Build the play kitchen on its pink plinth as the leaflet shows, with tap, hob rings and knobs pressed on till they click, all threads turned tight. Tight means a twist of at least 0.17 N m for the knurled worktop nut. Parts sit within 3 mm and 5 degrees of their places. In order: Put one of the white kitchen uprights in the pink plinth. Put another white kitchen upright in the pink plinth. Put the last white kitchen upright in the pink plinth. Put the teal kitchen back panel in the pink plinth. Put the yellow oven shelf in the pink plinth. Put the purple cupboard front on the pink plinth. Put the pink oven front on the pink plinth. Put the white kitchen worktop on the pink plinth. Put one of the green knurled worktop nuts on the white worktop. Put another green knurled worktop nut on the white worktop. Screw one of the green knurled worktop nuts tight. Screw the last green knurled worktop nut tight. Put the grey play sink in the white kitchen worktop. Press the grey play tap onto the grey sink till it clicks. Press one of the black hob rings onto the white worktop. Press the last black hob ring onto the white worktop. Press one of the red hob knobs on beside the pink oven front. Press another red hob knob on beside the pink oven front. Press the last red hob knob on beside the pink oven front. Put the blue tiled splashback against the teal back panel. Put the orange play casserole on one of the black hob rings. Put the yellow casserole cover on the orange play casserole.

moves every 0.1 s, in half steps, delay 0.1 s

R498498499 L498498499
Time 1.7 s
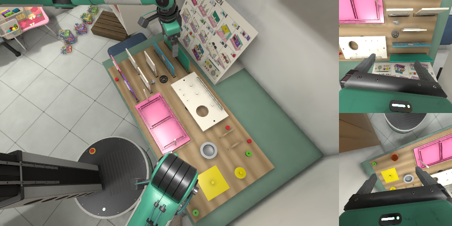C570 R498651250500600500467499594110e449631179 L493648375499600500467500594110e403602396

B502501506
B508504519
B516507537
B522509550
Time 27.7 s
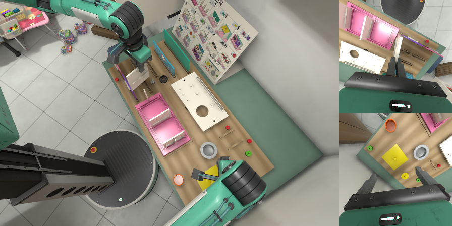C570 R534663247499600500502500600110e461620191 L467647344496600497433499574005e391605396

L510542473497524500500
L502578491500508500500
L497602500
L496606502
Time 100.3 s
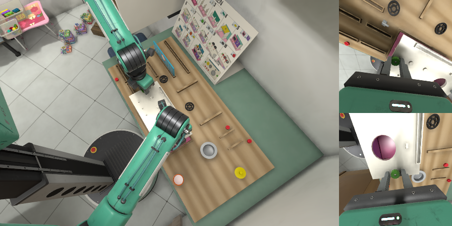C570 R497673285501600501577499564032e446629207 L464673338499600500566500425022e418575406

R500500500500406500488 L500498497500612500500
R498498499502484501500 L500498497498612499500
R498498499502568501500 L500498497498614499500e542452484
R499498502500606500500 L500498497498614499500
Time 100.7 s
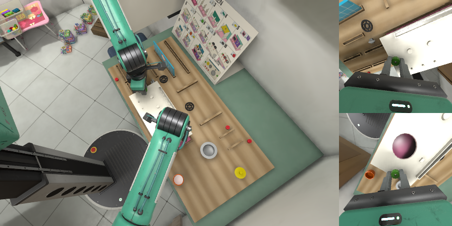C570 R497673285500600501532499595023e458624199 L464673338499600500486500401022e426565404

R499498502500612500500e420528560 L500496497500596500510
R499498502502612501496 L500496497500516500500
R499498502503612500500 L500496497500432497500
R499498502501612498500e421510578 L496500502500394497500
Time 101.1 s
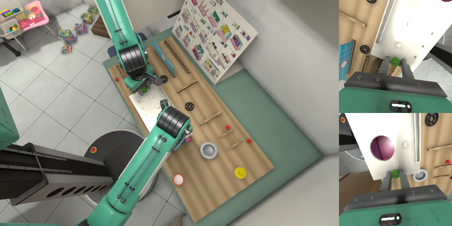C570 R497673285500600501591500541023e440630211 L465673337499600500436500423032e433558401

R500498500500614500500 L496500502500386500500
R502498501501612498500e430498590 L498500499500386500500
R500498500501596498510 L498500499500386500500
R500498500501518498500e494500515 L500498500500388500500
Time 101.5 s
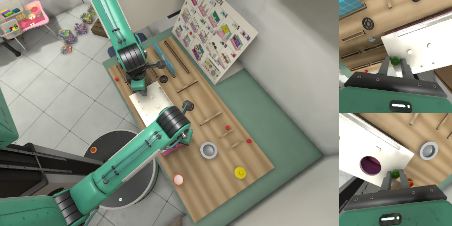C570 R497673285500600501591500459022e423631229 L464673337500600500515500401032e424568404

R502496501500436500500 L500498500500388500500
R501498496500398500500e571504419 L500500497500386500500
R498500496500390500500 L498500496500388500500
R497500498500388500500 L498498499500386500500e468540496
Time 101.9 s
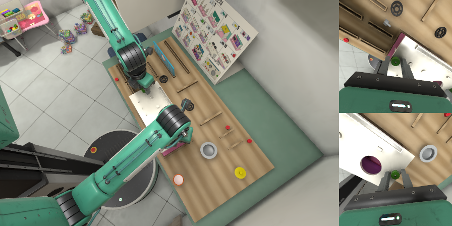C570 R497673285500600500599500484032e428632223 L465673338500600500585500447032e415578406

R497498500500390500500 L498498499500388500500
R498498499502390501500e588478433 L497500500500388500500
R498498499502392501500 L497500500500388500500
R498498499500392500500 L498498499500388500500
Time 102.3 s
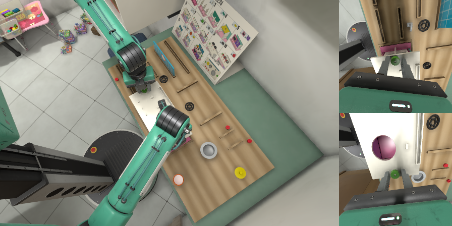C570 R497673285500600501576499565032e446629207 L465673338500600500595500531032e408587404

R498500499500406500487 L498498499500388500500
R498498499502484501500e520494493 L498500499501386498500e469540482
R497498500502568501500 L497500500501388498500
R497498500500606500500 L496498499500388500500
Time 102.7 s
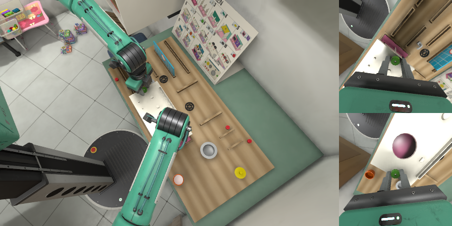C570 R497673285500600501532499595024e459624199 L465673337500600500538500593032e400597401

R497498500500612500500 L496498499500388500500
R499498502502612501495e417522567 L497500500500386500500e468540469
R499498502502614501500 L497500500500386500500
R499498502501614498500e420512580 L500500500500388500500
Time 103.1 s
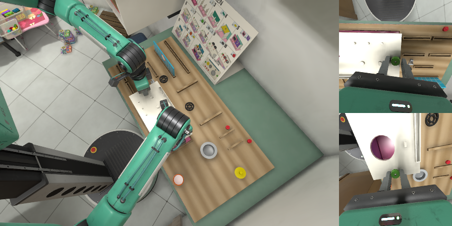C570 R497673285500600501591500542024e440630211 L464673337499600500453500588032e392606394

R499498502501612498500 L500500497501388498500
R500498503501612498500e430500590 L500498497501388498500e471538456
R502498501501598498510 L498498499500402500487
R500498500501520498508e480498530 L500500500500484500500
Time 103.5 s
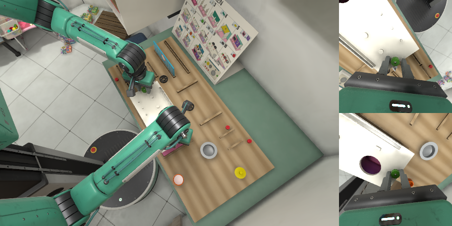C570 R497673285500600500591500459024e424632229 L465673337500600500402500522032e385615385

R500498500500436500500 L500500500501570498500
R500500497500398500500 L500500500501608498500e530458550
R500500497500390500500 L500500500502614501500
R497500498500390500500e579494419 L498500499502616501496
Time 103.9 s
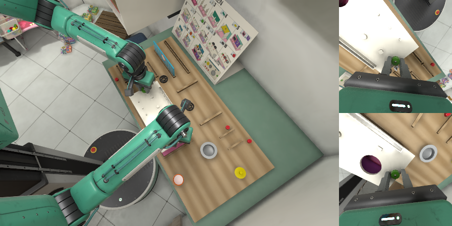C570 R497673285500600500599500485032e427632225 L465673337500600500412500548023e387612388

R497498498502390501500 L498500499500616500500
R498498499502390501500 L498500499500614500500e538454536
R500498500500392500500 L498500499500614500500
R498498499500392500500 L498500499500614500500
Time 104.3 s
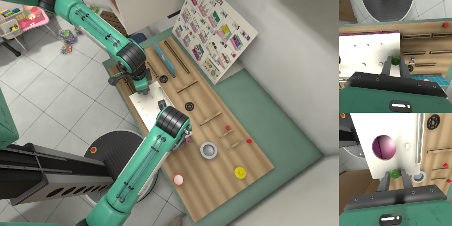C570 R497673285501600501576499565032e445629208 L465673337500600500481500598022e395603397

R498498499502406501488e578472459 L498500499500612500500
R498498499500484503500 L497500500500612500500
R500498500502568501500 L499500502500614500500e541452518
R500498500500606500500 L499500502501614498500
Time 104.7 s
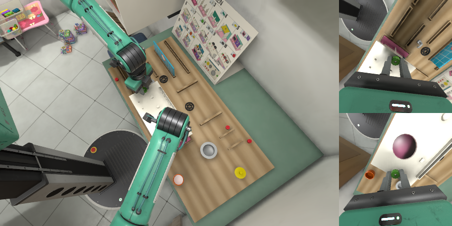C570 R497673285500600501532499595024e457625200 L464673337500600500563501578022e402594402

R500498500500614500495 L500500500501612498500
R500498500500612500500e417522567 L500500500501612498500
R500498500500612500500 L500500500501614498500
R500498500501612498500e423510579 L500500500501614498500
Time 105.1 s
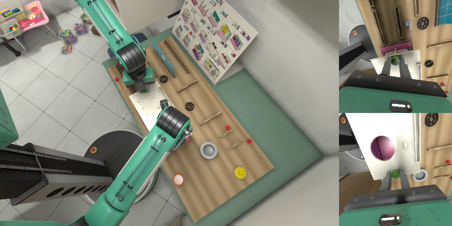C570 R497673285500600501591500541024e439630213 L464673337500600500600500503022e410584405

R500498500501612498500 L500500500501612498500
R500498500501612498500e431496591 L500500500501612498500e541452498
R500498500500604500500 L500498500501606498500
R500498500500564500500 L501498498501566498500
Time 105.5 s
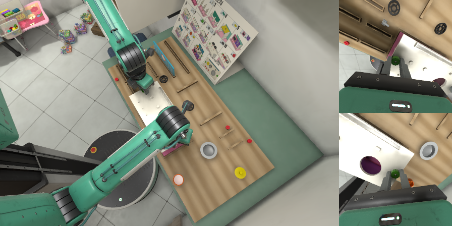C570 R497673285500600501591500458024e422631231 L464673337500600500567500425022e419574406

R500498500501522498500
R500498500501504498500
L501498498500500500500
hold
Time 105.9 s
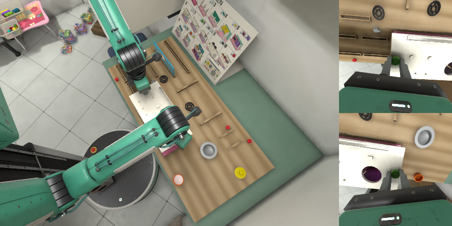C570 R497673285500600501575500434024e417630239 L464673338500600500542500409022e422570405

hold
R500498500500452500510e534508455 L501498498500548500500
R500498500500404500508 L500498497501596498500
R501498498500386500500e574506408 L501498496501612498500
R500500497500386500500 L501498496500612500500
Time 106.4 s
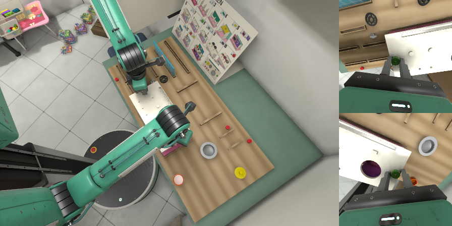C570 R497673285500600500594500465032e423631230 L464673338500600500507500400022e425566404

R498500496500386500500e583494417 L501498496500614500500
R497500498502386501500 L500498497500598500510
R500498497502388501500 L501498496500516500500
R498498499500388500500e594474438 L500498497500432500500
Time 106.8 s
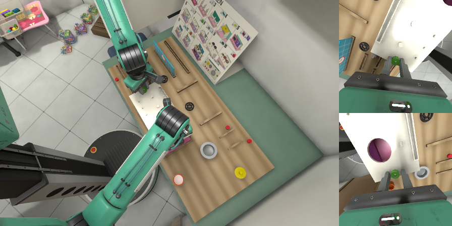C570 R497673285501600501587499549032e440630211 L464673338499600500432500427026e433558401

R496498499500386500500 L496498499500394500500
R496498499499402502488 L494498501501386498500
R497498500500484503500 L496500499501386498500
R497498500502570501500 L497500500498386499500e466540509
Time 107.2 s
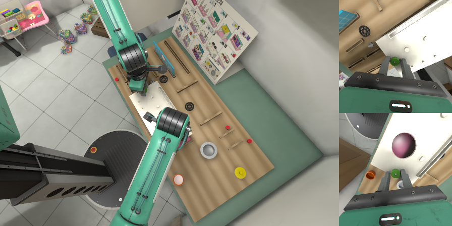C570 R497673285501600500523499597023e459624199 L465673337499600500492500400032e426565404

R497498500501608498500 L496498502500388500500
R496498502500614500496 L497498500500388500500
R496498502502616501500e415522569 L497500500501386498500
R498498503501616498500 L499500502501388498500
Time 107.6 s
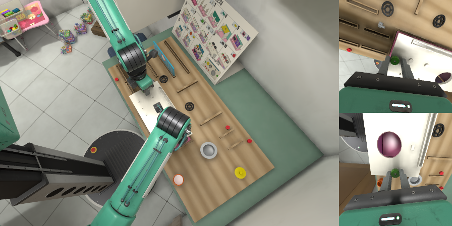C570 R497673284500600500578500562023e444629208 L465673337499600500572500430032e418574406

R499498502501616498500 L499500502500386500500
R500498503503616500500e425504589 L497500500500388500500
R500498503503618500500 L497498500500388500500
R500500503501600498510e442492584 L500498500500388500500e467540490
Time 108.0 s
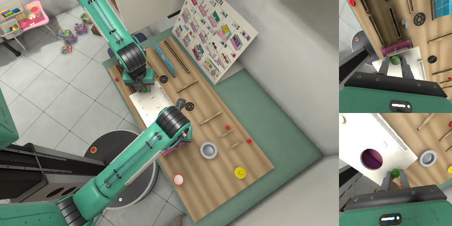C570 R497673285500600500598500480023e426632225 L464673337500600500600500510032e410585405

R500500500501518498500 L500500497500386500500
R500500500500434500500e542506444 L500500497501386498500
R499500494500396500500 L500498497501386498500
R499498494500388500500e576500412 L499498494500388500500e467540480
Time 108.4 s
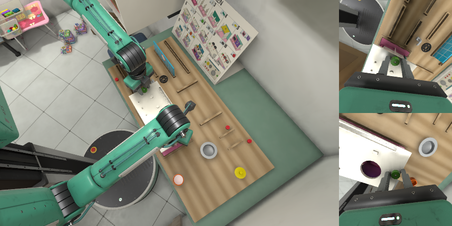C570 R497673286500600500594500466033e424631229 L464673338500600500556500583032e402594402

R497498498502386501500 L498500496500388500500
R497500500502386501500 L497500500500388500500
R497498500500388500500e590480430 L497500500500388500500
R498498499500388500500 L498498499501386498500
